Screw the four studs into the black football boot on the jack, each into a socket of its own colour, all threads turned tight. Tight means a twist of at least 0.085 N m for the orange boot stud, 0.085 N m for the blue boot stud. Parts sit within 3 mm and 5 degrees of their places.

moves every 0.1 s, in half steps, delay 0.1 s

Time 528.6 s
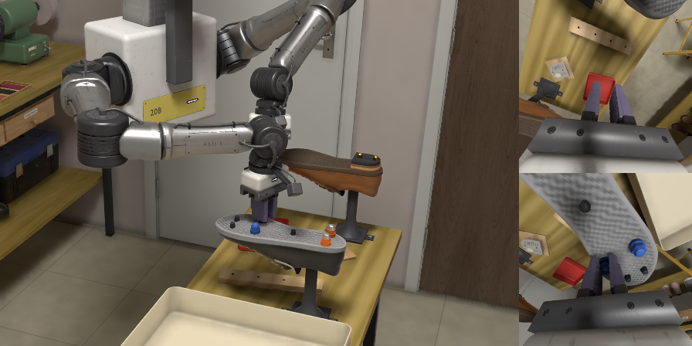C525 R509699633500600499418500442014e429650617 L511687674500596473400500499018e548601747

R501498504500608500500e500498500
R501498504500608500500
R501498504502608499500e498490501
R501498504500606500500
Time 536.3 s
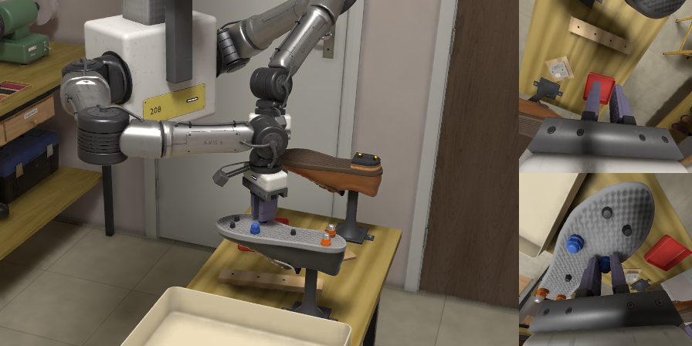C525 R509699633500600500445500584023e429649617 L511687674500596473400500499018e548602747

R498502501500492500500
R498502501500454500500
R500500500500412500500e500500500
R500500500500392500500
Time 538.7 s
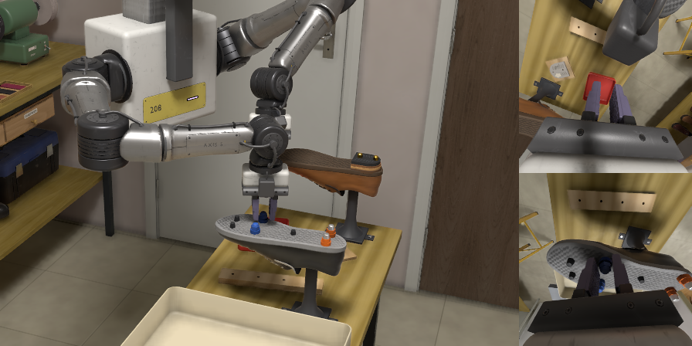C525 R509699633499600501596500527023e429651617 L511687674500596474400500499018e548602747

R500498500500392500500
R502498499499412498500
R500502500500436500476e500498500
R498502501500464500500
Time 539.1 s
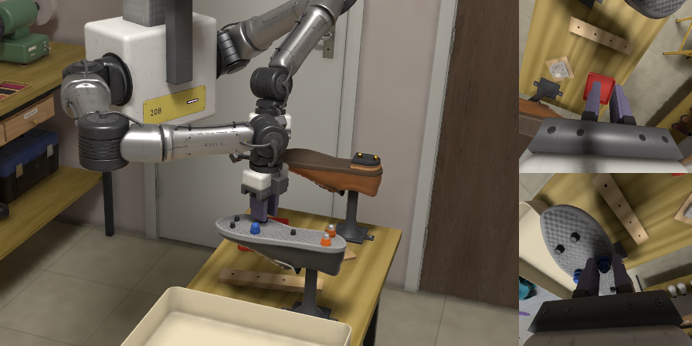C525 R509699633500600500555500584023e429652617 L511687674500596473400500499018e548602747

R500500500500486500500
R500502500500496500500
R500500500
hold
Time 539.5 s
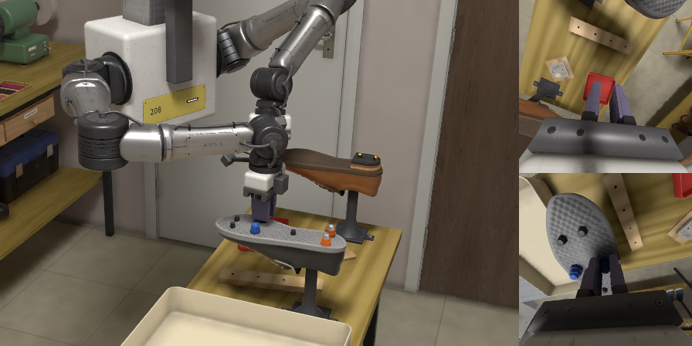C525 R509699633500600500544501590015e429652617 L511687674500596473400500499018e548602747

hold
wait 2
R501500502502546499500
R501500502502594499500
R501500502500610500500e500498500
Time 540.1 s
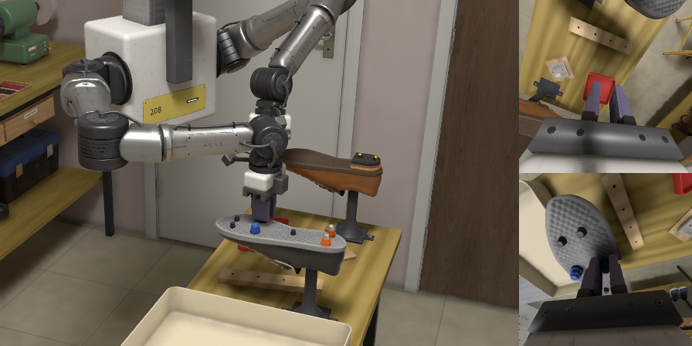C525 R509699633500600500564500577014e429652617 L511687674500596473400500499018e548602747

R502500501500610500500
R502500501500610500500e500496500
R501500502500612500500
R501500502500612500500e500494500 Le498498499
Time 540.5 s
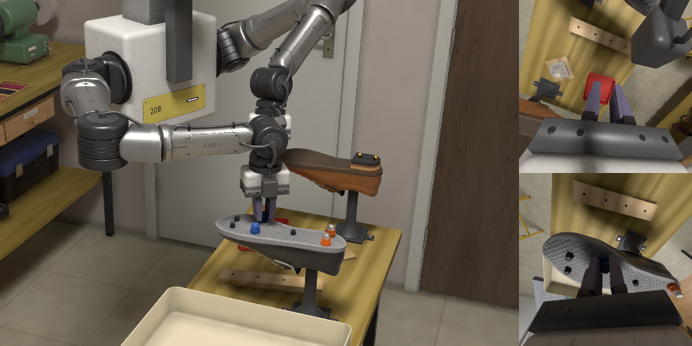C525 R509699633500600500600500504014e429651617 L511687674500596473400500499018e548601747

R501500502500610500500
R501500502500610500500
R501500502500610500500e500498500
R501500502500612500500 Le503506503
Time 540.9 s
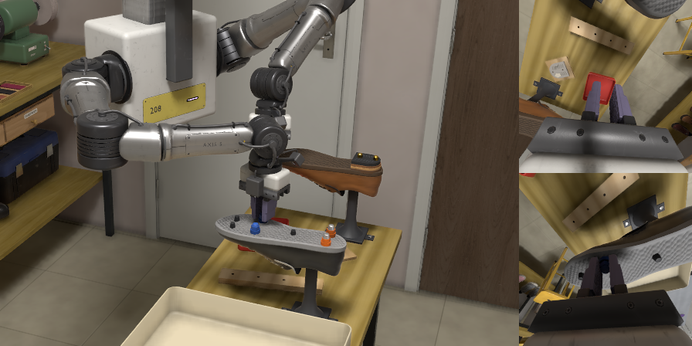C525 R509699633500600500570500429014e428651617 L511687674500596473400500499018e548601747

R501500502500612500500e498492501
R501500502500610500500
R501500502500610500500
R501500502500610500500
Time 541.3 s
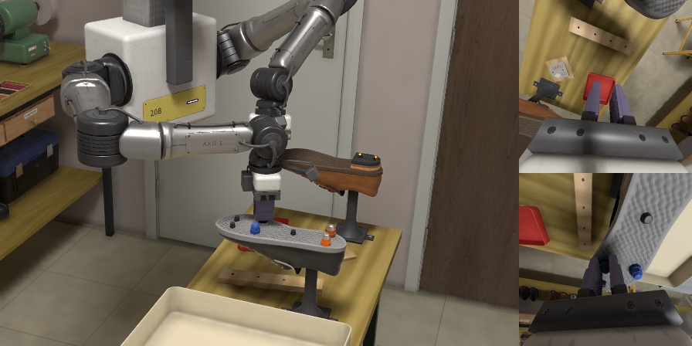C525 R509699633500600500494500400014e429650617 L511687674500596473400500499018e549602748

R501500502502610499500e500494500
R501500502502610499500
R501498502500612500500
R501498502500612500500
